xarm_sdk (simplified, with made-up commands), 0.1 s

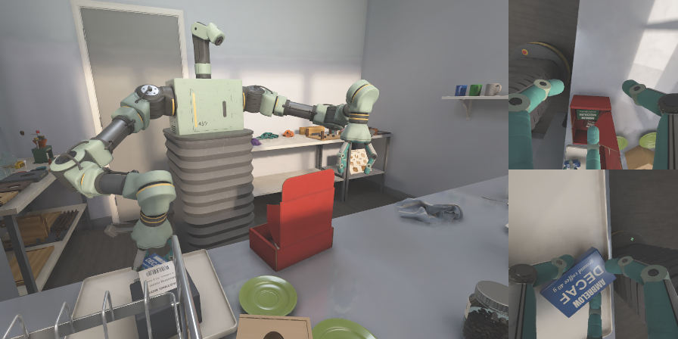R 421 -315 824, -32 -12 -94, -74 65 17, 50, tips 0 -36 146, 23 13 143, -31 21 146. L 505 336 1003, -1 -9 -100, 81 58 -6, 85, tips 0 50 147, 44 -25 146, -43 -25 147. Base. Camera 1069 -345 1238, -84 46 -27, 48 87 -2
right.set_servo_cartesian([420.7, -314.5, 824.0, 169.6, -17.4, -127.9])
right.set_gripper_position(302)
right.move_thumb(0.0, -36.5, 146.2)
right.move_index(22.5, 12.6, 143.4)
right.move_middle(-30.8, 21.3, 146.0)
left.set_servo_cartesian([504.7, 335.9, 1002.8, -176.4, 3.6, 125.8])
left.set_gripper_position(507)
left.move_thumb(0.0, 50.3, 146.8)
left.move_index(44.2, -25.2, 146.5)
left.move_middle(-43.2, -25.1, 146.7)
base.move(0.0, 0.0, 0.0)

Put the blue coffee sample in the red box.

right.set_servo_cartesian([421.1, -313.6, 864.8, 169.5, -17.4, -127.9])
right.set_gripper_position(212)
right.move_thumb(0.0, -27.0, 144.1)
right.move_index(21.4, 11.8, 143.0)
right.move_middle(-21.9, 9.9, 143.0)
left.set_servo_cartesian([504.4, 335.9, 1002.9, -176.4, 3.5, 125.8])
left.move_thumb(0.0, 49.9, 146.6)
left.move_index(45.0, -25.6, 146.4)
left.move_middle(-43.3, -25.2, 146.6)
